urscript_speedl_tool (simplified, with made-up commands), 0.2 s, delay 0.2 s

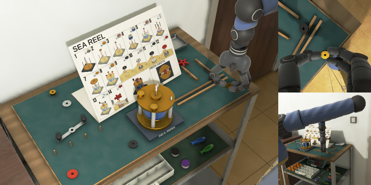R 355 986 984, 0 100 1, 93 0 -38, 15, tips 0 -21 158, 15 17 160, -15 16 160. Base. Camera 1039, 1 72 69, 100 -1 0

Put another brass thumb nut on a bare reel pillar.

speedl(in_tool([-0.186, -0.114, -0.097, -0.01, 0.02, 0.42]), a=5)
rq_move(254)
set_thumb([0.000, 0.000, 0.000])
set_index([0.000, -0.006, -0.003])
set_middle([0.000, 0.000, 0.000])
set_base([0.000, 0.000, 0.00])
